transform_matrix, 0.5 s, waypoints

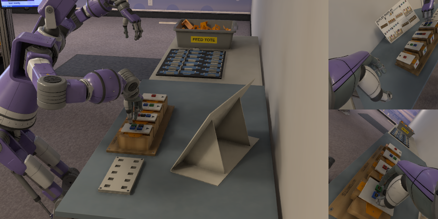R 419 -222 124, 0 0 -100, 24 97 0, 27, tips 15 26 124, 24 67 125, 6 68 125, -10 40 66. L 425 358 317, 0 0 -100, -77 64 0, 48, tips 15 -15 125, 24 -78 125, 6 -79 125, -10 -40 67. Base. Camera 441 -1828 843, 6 92 -39, 100 -7 0
right matrix: -0.970 0.245 -0.002 0.419 0.245 0.970 -0.004 -0.222 0.001 -0.004 -1.000 0.124; gripper: 0.027; thumb: 0.015 0.026 0.124; index: 0.024 0.067 0.125; middle: 0.006 0.068 0.125; ring: -0.010 0.040 0.066
left matrix: -0.642 -0.767 0.000 0.425 -0.767 0.642 0.000 0.358 -0.001 0.000 -1.000 0.317; gripper: 0.048; thumb: 0.015 -0.015 0.125; index: 0.024 -0.078 0.125; middle: 0.006 -0.079 0.125; ring: -0.010 -0.040 0.067
base: 0.000 0.000 0.000

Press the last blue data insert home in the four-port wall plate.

right matrix: -0.944 0.330 -0.003 0.397 0.330 0.944 -0.004 -0.230 0.001 -0.005 -1.000 0.169; gripper: 0.050; thumb: 0.015 0.014 0.124; index: 0.024 0.079 0.125; middle: 0.006 0.079 0.125; ring: -0.010 0.040 0.065
left matrix: -0.642 -0.767 0.000 0.425 -0.767 0.642 0.001 0.358 -0.001 0.000 -1.000 0.317; thumb: 0.014 -0.015 0.125; index: 0.024 -0.079 0.125
